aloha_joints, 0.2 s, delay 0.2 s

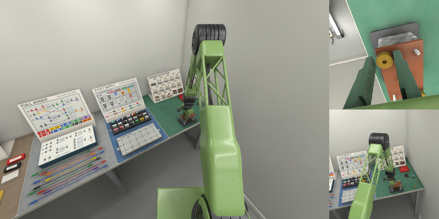R joints 1 51 116 0 13 -121, 779 -14 88, 1 0 -100, 87 50 1, 31. Torso joints 816. Base. Head -1 44. Camera 22 193 920, 72 -1 -69, -2 -100 0
[0.019, 0.899, 2.017, -0.002, 0.220, -2.107, 0.30, 0.816, 0.000, 0.000, 0.000, -0.020, 0.760]

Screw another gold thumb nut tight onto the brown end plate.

[0.016, 0.898, 2.016, -0.023, 0.220, -2.734, 0.30, 0.816, 0.000, 0.000, 0.000, -0.023, 0.760]
